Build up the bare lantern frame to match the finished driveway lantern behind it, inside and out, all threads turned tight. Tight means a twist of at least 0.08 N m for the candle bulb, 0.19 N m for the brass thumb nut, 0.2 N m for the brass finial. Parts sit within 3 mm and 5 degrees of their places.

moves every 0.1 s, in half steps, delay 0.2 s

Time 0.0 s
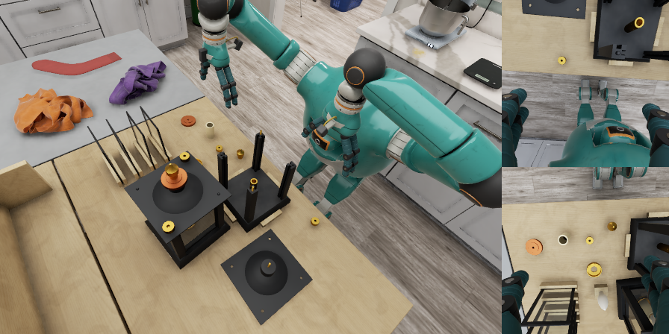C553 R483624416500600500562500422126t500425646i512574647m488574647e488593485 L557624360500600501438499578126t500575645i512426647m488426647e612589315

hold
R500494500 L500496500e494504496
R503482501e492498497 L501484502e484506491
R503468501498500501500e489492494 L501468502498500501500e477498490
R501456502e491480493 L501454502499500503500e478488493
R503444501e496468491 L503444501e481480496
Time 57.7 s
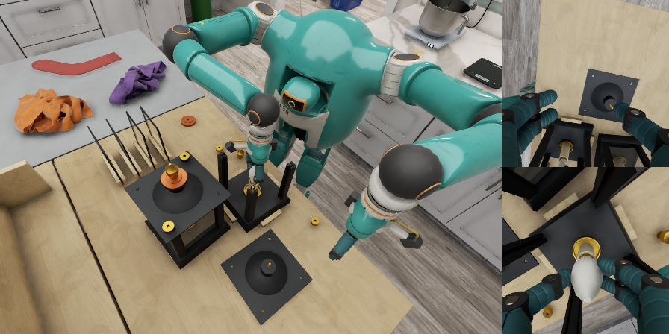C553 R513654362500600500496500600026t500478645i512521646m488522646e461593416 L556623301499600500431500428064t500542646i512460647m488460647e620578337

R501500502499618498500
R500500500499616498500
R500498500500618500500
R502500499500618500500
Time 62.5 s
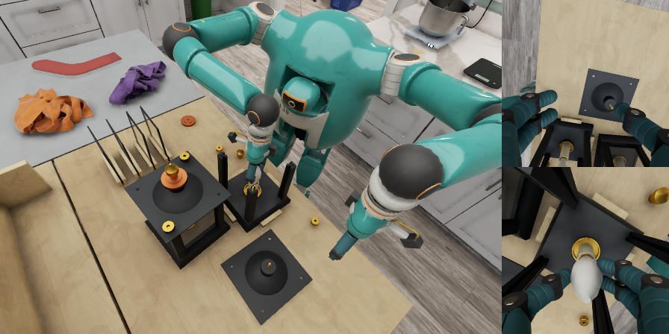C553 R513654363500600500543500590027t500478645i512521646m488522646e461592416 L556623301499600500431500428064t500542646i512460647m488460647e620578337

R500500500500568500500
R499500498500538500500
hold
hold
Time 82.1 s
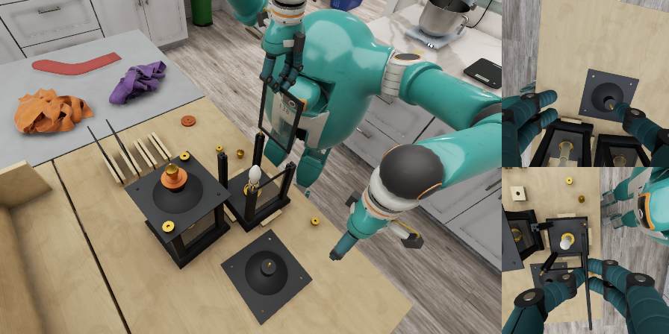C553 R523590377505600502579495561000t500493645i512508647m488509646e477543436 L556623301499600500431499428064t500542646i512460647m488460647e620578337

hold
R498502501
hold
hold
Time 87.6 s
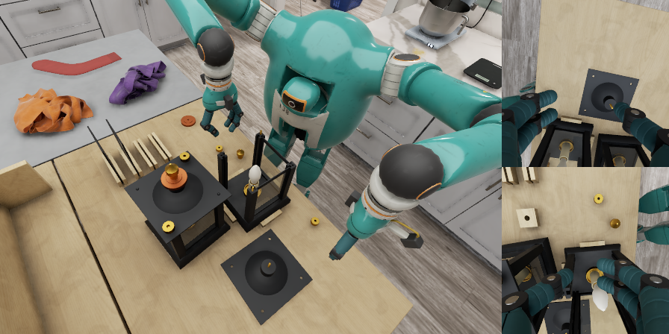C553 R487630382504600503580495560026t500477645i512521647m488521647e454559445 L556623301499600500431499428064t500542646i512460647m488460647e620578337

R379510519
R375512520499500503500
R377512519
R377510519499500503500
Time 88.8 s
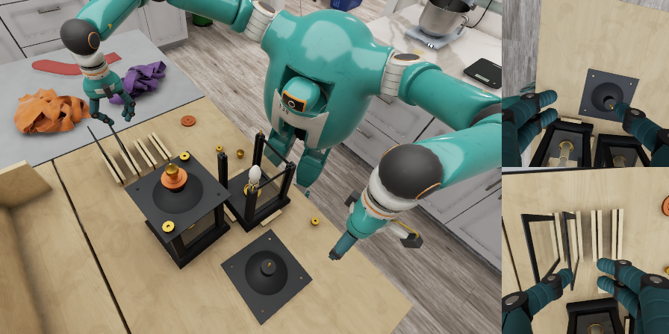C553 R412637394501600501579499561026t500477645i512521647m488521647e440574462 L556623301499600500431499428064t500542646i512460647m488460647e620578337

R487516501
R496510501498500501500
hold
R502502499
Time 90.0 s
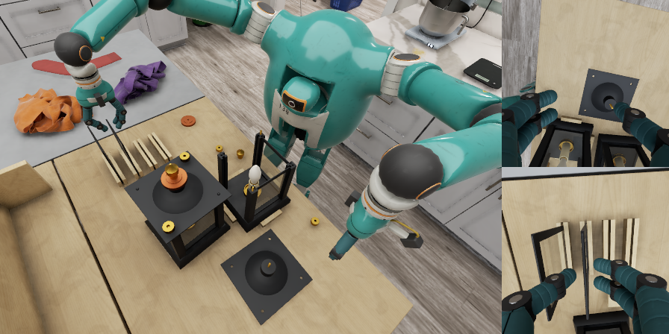C553 R406646394501600500579499561018t500481645i512517647m488516647e438579461 L556623301499600500431500428064t500542646i512460647m488460647e620578337

Rt500504500i500495500m500495500
R500502500t500504500i500495500m500495500
Rt500504500i500495500m500495500
Rt500504500i500495500m500495500
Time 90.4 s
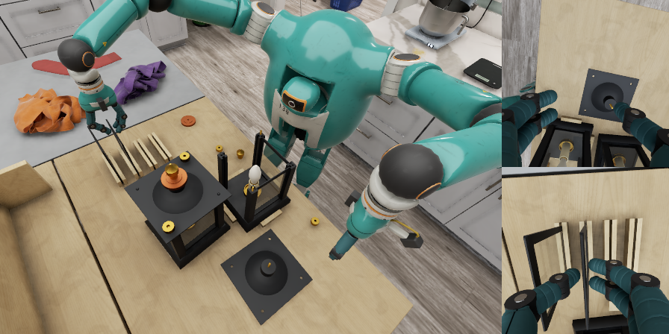C553 R406648394501600500579500561008t500486645i512511647m488511647e438581460 L556623301499600500431499428064t500542646i512460647m488460647e620578337

Rt500504500i500495500m500495500
Rt500503499i500497499m500497499
Rt500511495i500492496m500491496
Rt500518490i500487492m500486492
Rt500520489i500485492m500485492
R500492500t500520489i500485493m500484492
R500482500e506486498
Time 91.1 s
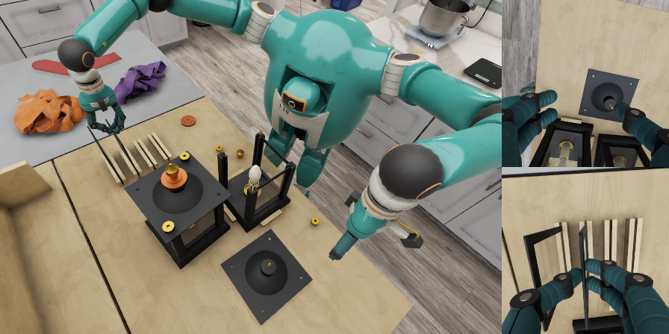C553 R406648394501600500579499561000t500490645i512506646m488506647e438581460 L556623301499600500431500428064t500542646i512460647m488460647e620578337

R500466500
R502452499i500485493
R504450499
R510448494
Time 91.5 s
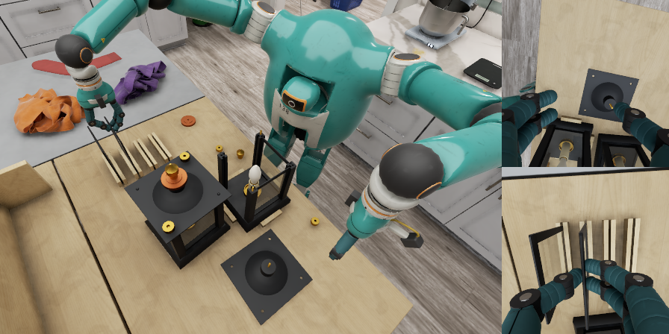C553 R406644394501600500579500561000t500490645i512506646m488506646e439578460 L556622301499600500431499428064t500542646i512460647m488460647e620578337

R531440486
R553428477
R568416470502500499500
R575412467
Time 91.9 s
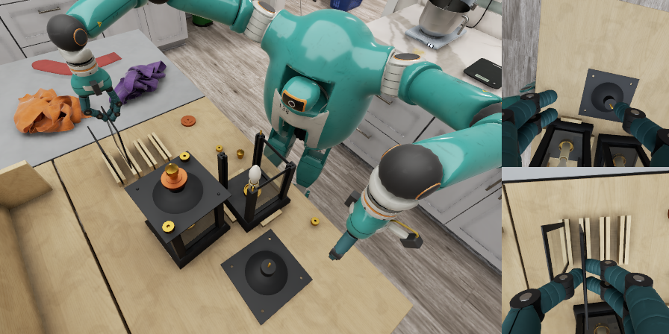C553 R409633393501600500579500561000t500491644i512506646m488506646e440574460 L556623301499600500431500428064t500542646i512460647m488460647e620578337

R577410466
R580408467501500497500
R578408468
R579410466e541458463
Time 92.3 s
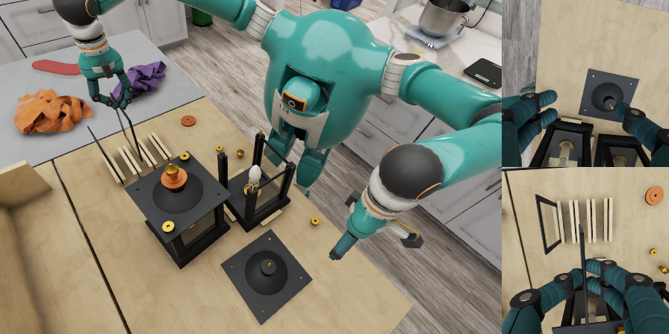C553 R425614386501600500579499561000t500491644i512506646m488506646e445566456 L556623301499600500431500428064t500542646i512460647m488460647e620578337

R585420463501500497500e548456458
R594432460
R603452456
R609474454502500499500
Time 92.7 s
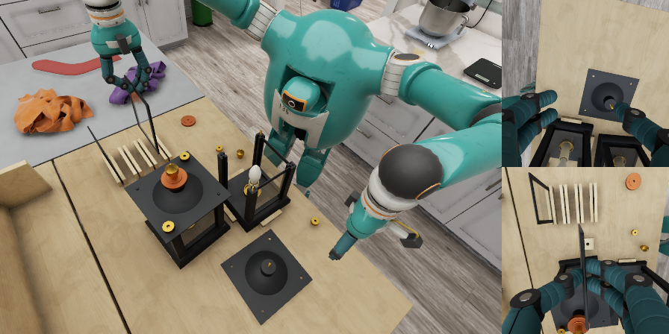C553 R442595379502600501579497561000t500491644i512506646m488506646e454557448 L556623301499600500431500428064t500542646i512460647m488460647e620578337

R613492453503500497500
R614500450
R614504450
R613504453501500497500
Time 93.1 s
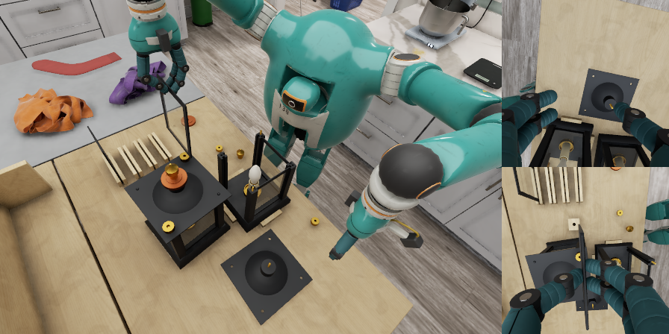C553 R465588369503600503579496561000t500491644i512506646m488506646e464552438 L556623301499600500431499428064t500542646i512460647m488460647e620578337

R598504460
R583504466
R555510477499500498500
R529516487
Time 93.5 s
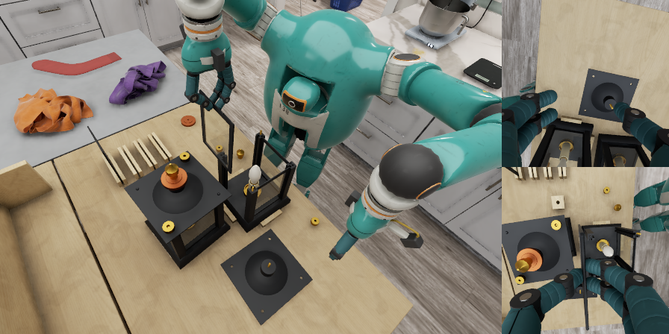C553 R489589359504600504579494561000t500491644i512506646m488506646e475552427 L556623301499600500431499428064t500542646i512460647m488460647e620578337

R511516496
R502510499
R498504501
hold
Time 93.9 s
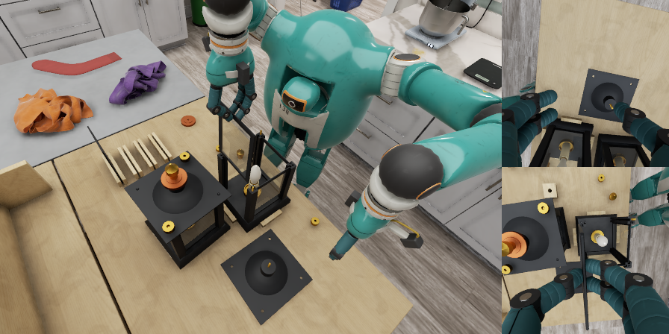C553 R497592355505600504579494561000t500491644i512506646m488506646e479553423 L556623301499600500431500428064t500542646i512460647m488460647e620578337

hold
R505510502501500497500e499498503
R510518503500498496500e494500502
R507520502e493502503
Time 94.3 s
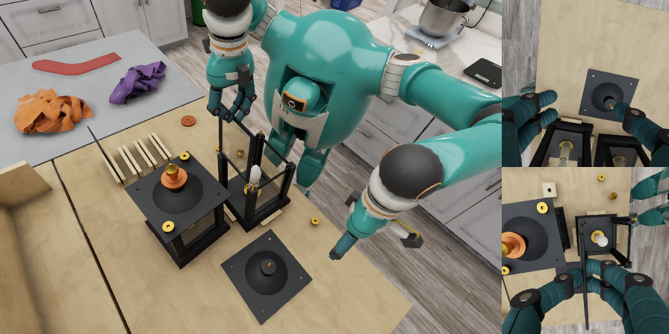C553 R497593355505600504579494561000t500491644i512506646m488506646e479553423 L556623301499600500431499428064t500542646i512460647m488460647e620578337

R500518500
R498512501
R500508500
hold
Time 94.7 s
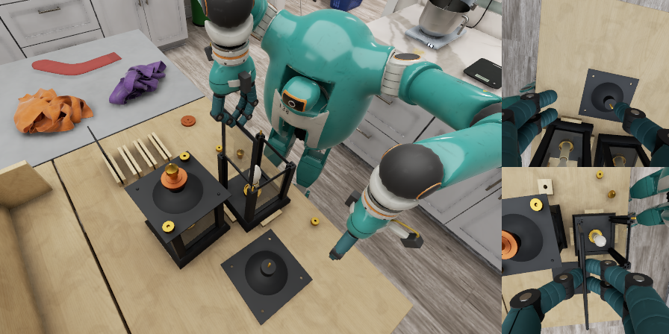C553 R498597355507600504578492562000t500491644i512506646m488506646e478553424 L556622301499600500431499428064t500542646i512460647m488460647e620578337

hold
hold
hold
R498506501
R498514501502500499500
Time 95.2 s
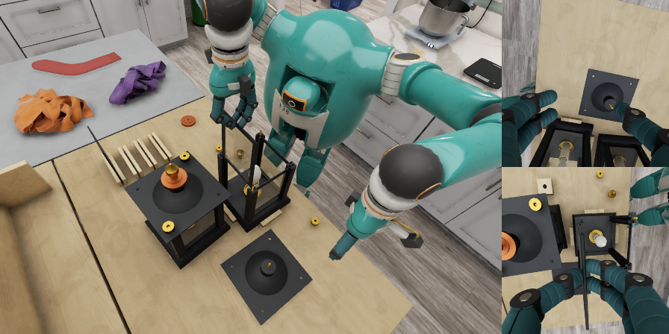C553 R498598355507600504578492562000t500491644i512506646m488506646e477553424 L556623301499600500431499428064t500542646i512460647m488460647e620578337

R498524501
R500532500
R500550500
R500568500
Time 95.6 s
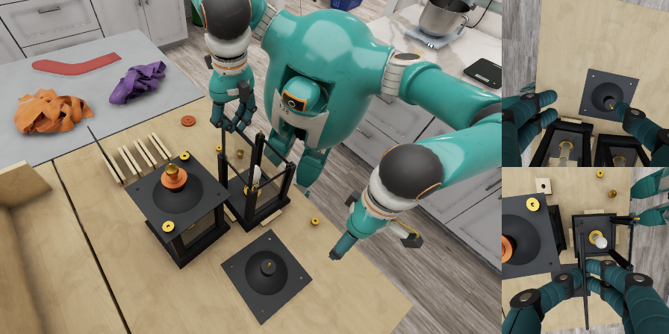C553 R498601356507600505578491562000t500491644i512506646m488506646e476554424 L556623301499600500431499428064t500542646i512460647m488460647e620578337

R500580500
R498584501
R498582501
R500582500
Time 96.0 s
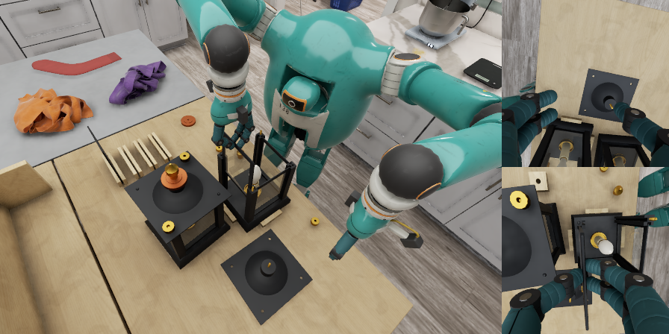C553 R498617355507600505578491562000t500491644i512506646m488506646e472559423 L556623301499600500431499428064t500542646i512460647m488460647e620578337

R500578500
R500570500e493520492
R500550500
R500532500
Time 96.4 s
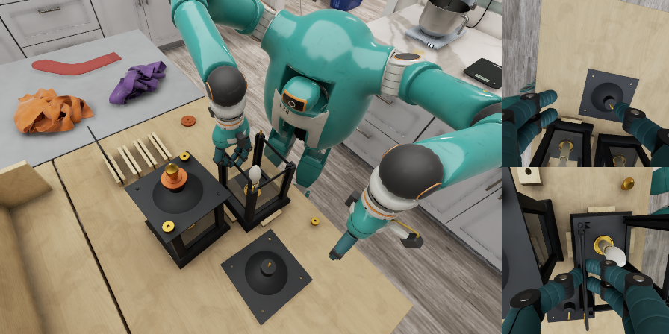C553 R498634355507600505578491561000t500491644i512506646m488506646e468565422 L556623301499600500431499428064t500542646i512460647m488460647e620578337

R498516501
R498508501
R500504500
Rt500518491i500484492m500483491
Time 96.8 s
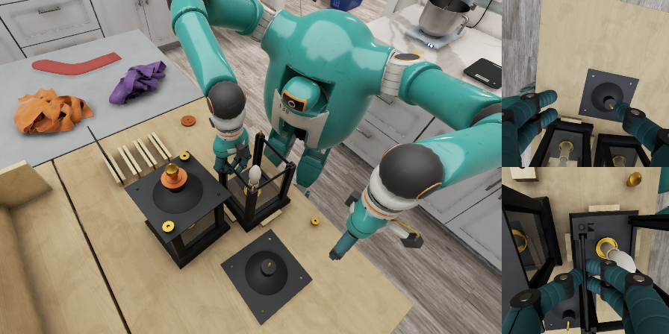C553 R498640355507600505578491562000t500491644i512506646m488506646e468568421 L556622301499600500431499428064t500542646i512460647m488460647e620578337

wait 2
Rt500514493i500488494m500487494
R498496501t500505498i500496498m500496498
Rt500499500i500501500m500501500
R500494500t500498500i500502500m500502500
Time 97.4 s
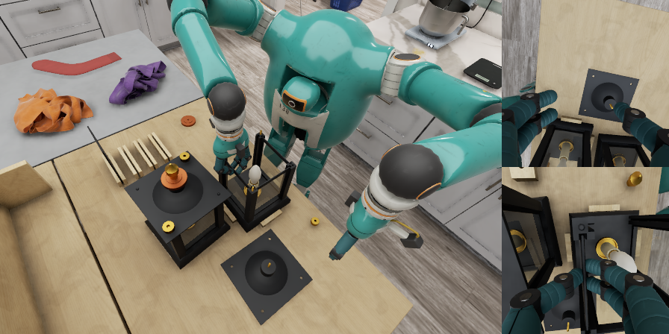C553 R498641355507600505578491561000t500491644i512506646m488506646e467568420 L556623301499600500431499428064t500542646i512460647m488460647e620578337

R500476500t500497500i500503500m500503500
R498456501t500496500i500504500m500504500
R490444502t500489500i500512500m500513500
R481444505t500491501
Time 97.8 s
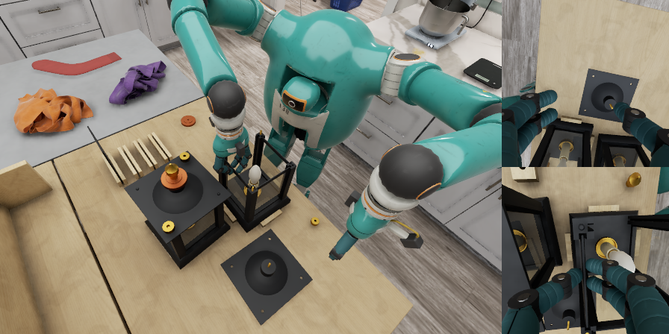C553 R498639355507600505578491561003t500488645i512509647m488508647e468567421 L556623301499600500431500428064t500542646i512460647m488460647e620578337

R465460509i500509500
R452480514498500501500
R446494516t500499500
R446496516499500503500
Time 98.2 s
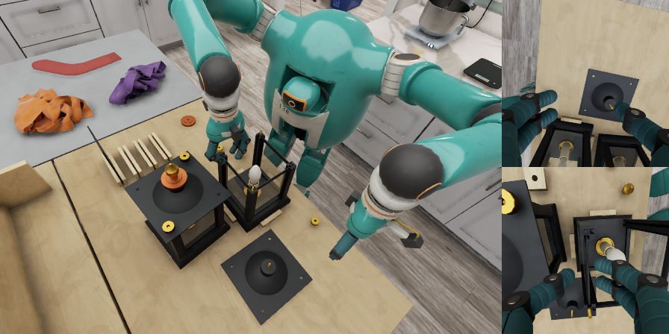C553 R494627357507600505578491562023t500479646i512519647m488520647e467563424 L556623301499600500431499428064t500542646i512460647m488460647e620578337

R446496514
R446496514
R440498517
R431500520499500503500
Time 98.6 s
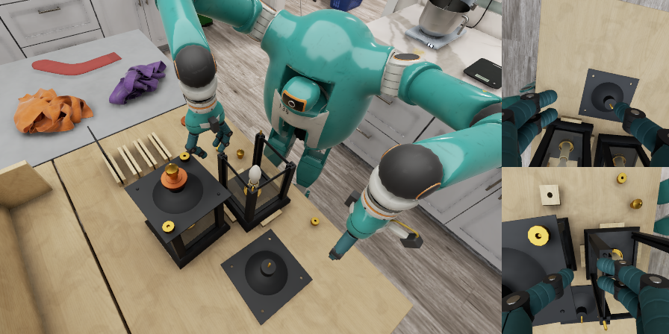C553 R482626360506600504578493562026t500478646i512521647m488521647e461563430 L556623301499600500431499428064t500542646i512460647m488460647e620578337

R409502526
R392506531499500503500e467508543
R381510535
R381512535499500503500
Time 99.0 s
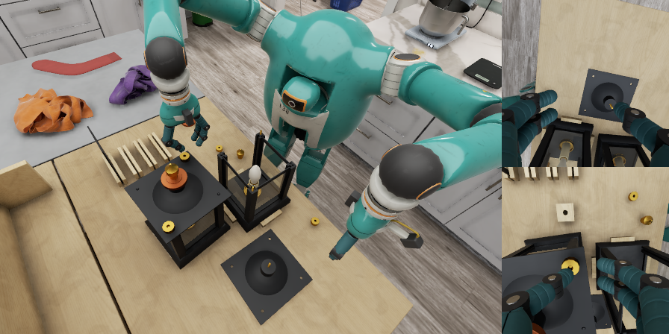C553 R466626364505600503578494562026t500478646i512521647m488521647e455565437 L556623301499600500431499428064t500542646i512460647m488460647e620578337

R381516535
R382516534499500503500
R382518534498500505500
R382522534
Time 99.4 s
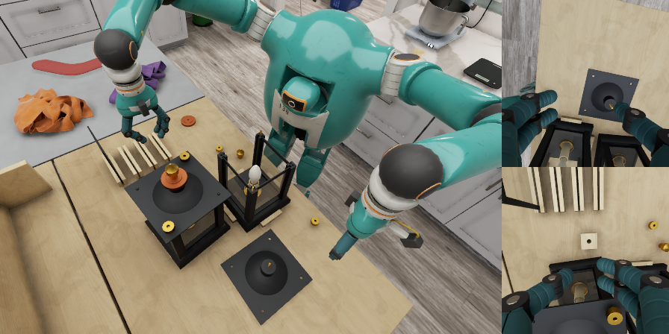C553 R441629372504600502579495562026t500478646i512521647m488521647e448569445 L556623301499600500431499428064t500542646i512460647m488460647e620578337

R382522534
R384522533499500503500
R397520528
R417518523500500504500
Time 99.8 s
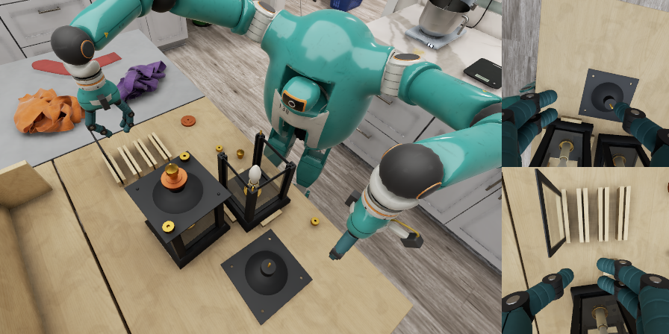C553 R415633380503600501579497562026t500478646i512521647m488521647e444576447 L556623301499600500431499428064t500542646i512460647m488460647e620578337

R444518515
R469520508
R486516503
R496510501
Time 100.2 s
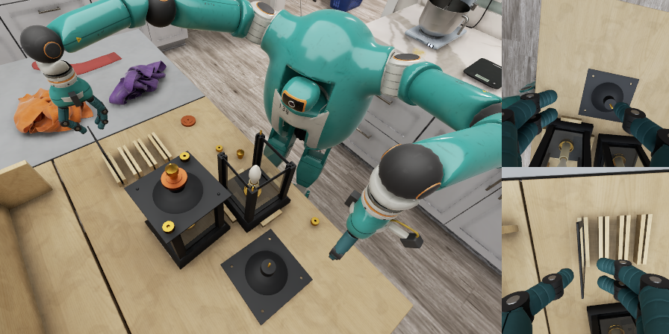C553 R397638385501600500579499562026t500478646i512521647m488521647e443583443 L556623301499600500431499428064t500542646i512460647m488460647e620578337

hold
R500502500
hold
hold
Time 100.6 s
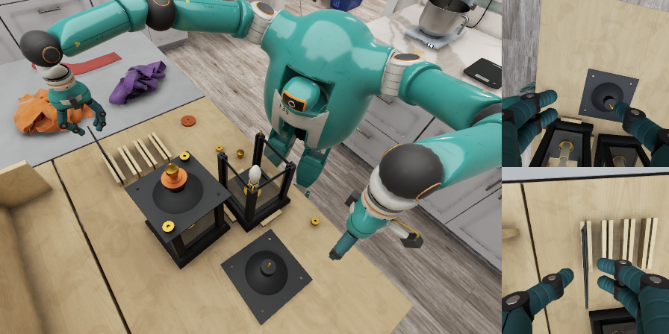C553 R395640386501600500579499562026t500478646i512521647m488521647e443585442 L556623301499600500431499428064t500542646i512460647m488460647e620578337

R500512500498502501500t500504500i500495500m500495500
R500526500t500505500m500494500
R500534500t500505500i500495500
R500532500t500505500i500494500m500494500
R500524500t500505500i500495500m500494500
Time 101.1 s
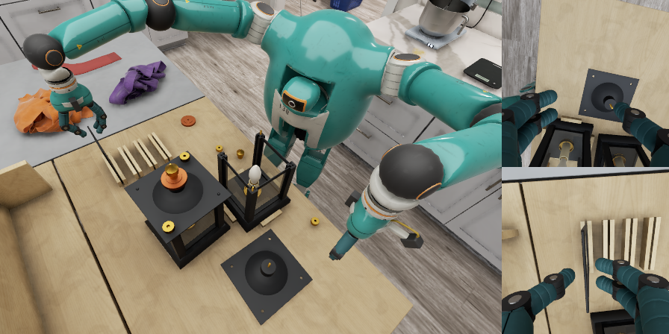C553 R395643385500600500579500561020t500481646i512518647m488518647e442585443 L556623301499600500431499428064t500542646i512460647m488460647e620578337

R500514500t500505500i500495500m500494500
Rt500505500i500494500m500494500
R500502500t500505500i500494500m500494500
Rt500505500i500494500m500494500
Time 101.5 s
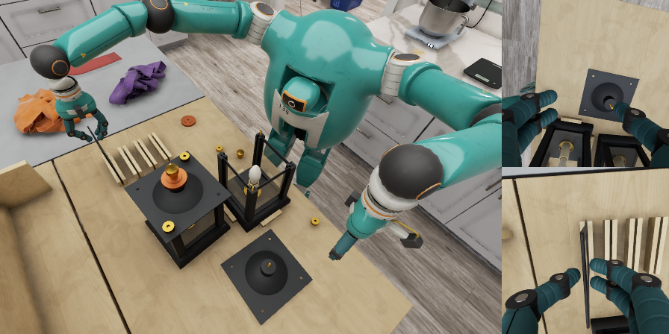C553 R395648385500600499579500561008t500486646i512512647m488512647e441588444 L556623301499600500431500428064t500542646i512460647m488460647e620578337

Rt500501500i500497500m500498500
Rt500508496i500494497m500493497
Rt500516492i500489494m500488494
Rt500521488i500485492m500484491
hold
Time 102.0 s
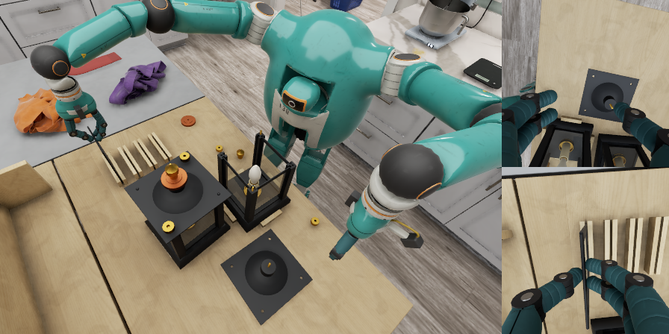C553 R395648385500600499579500561001t500490646i512507647m488507648e441588444 L556623301499600500431499428064t500542646i512460647m488460647e620578337

R500498500t500521489i500485493m500483492
R500492500t500520489
R500482500
R500466500
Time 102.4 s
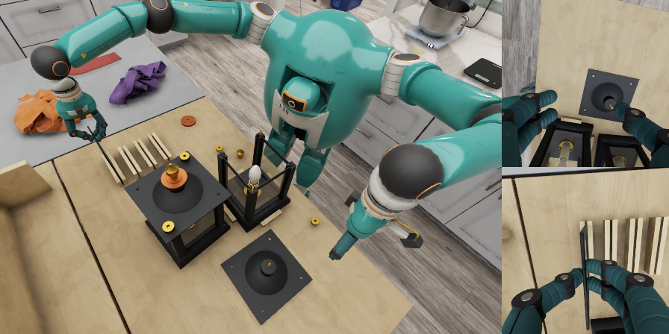C553 R395648385500600500579500561000t500491645i512507646m488507647e441588444 L556623301499600500431499428064t500542646i512460647m488460647e620578337

R502454499
R506450498499498498500
R515452499500494500500e508470499
R537456497500484500500e503456520
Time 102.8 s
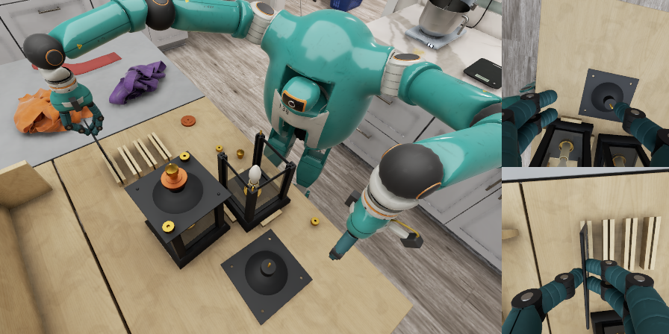C553 R395641385500600499579500561000t500491645i512507646m488507647e442585443 L556622301499600500431499428064t500542646i512460647m488460647e620578337

R564454493503474501500e502452533
R586452491503464501500
R601440489503456501500
R608438491502454499500
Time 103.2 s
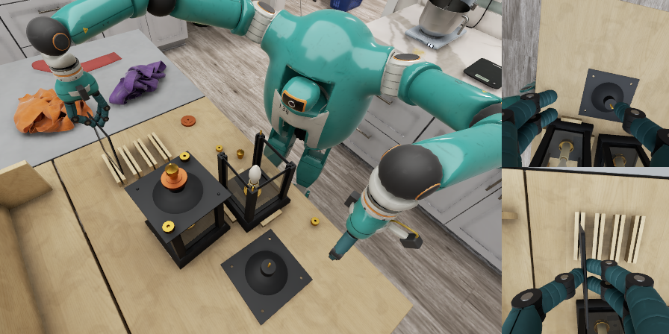C553 R405631384500600500569500572000t500492645i512507646m488507647e443577447 L556623301499600500431500428064t500542646i512460647m488460647e620578337

R609440488502454499500
R609440488504452499500
R609440488504452499500
R606440487504454499500e527462492
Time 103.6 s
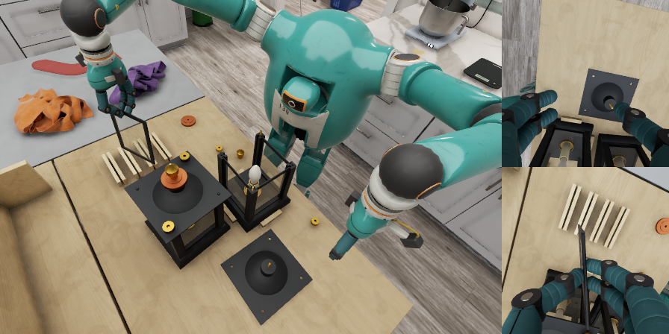C553 R428618382498600501541499591000t500492645i512507646m488507647e445568453 L556623301499600500431500428064t500542646i512460647m488460647e620578337

R609440488504454499500
R609442488504454499500
R611444488504452499500
R611448488504452499500
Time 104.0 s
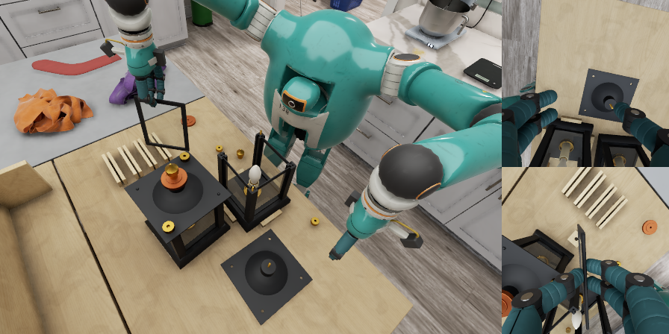C553 R452605380498600504506497600000t500492645i512507646m488507647e451560451 L556623301499600500431500428064t500542646i512460647m488460647e620578337

R613452489504452499500
R615460488506450498500
R615470488506450498500e548478458
R605480490504456499500e547478467
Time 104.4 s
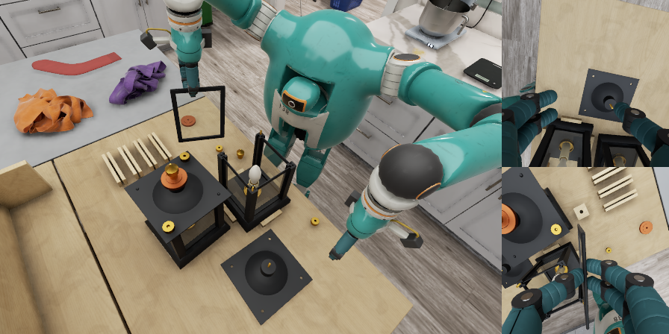C553 R476594377496600505470494595000t500492645i512507646m488507647e458554445 L556623301499600500431500428064t500542646i512460647m488460647e620578337

R587488492503464497500
R558502495501474497500
R530516495502486499500
R510514498
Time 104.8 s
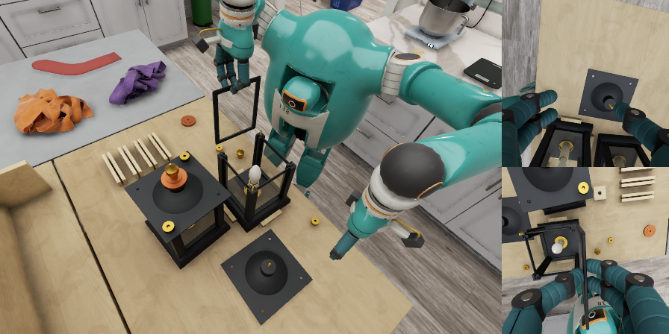C553 R497590375496600507442492581000t500492645i512507646m488507647e468549437 L556622301499600500431499428064t500542646i512460647m488460647e620578338

R504508499499498498500
hold
hold
R498500501
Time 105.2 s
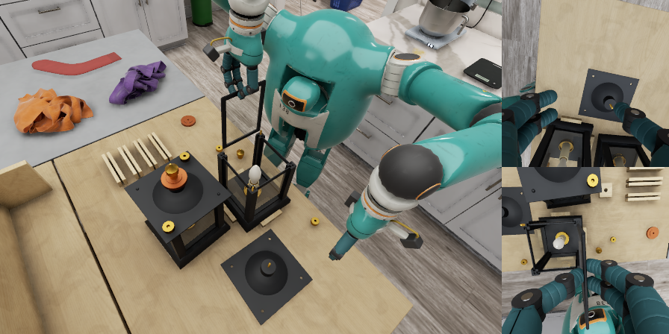C553 R500593374496600507439492578000t500492645i512507646m488507647e469550435 L556623301499600500431500428064t500542646i512460647m488460647e620578337

hold
R500502500t500519490i500484492m500482491
R503514501503500501500
R503524501505500502500
R502522499
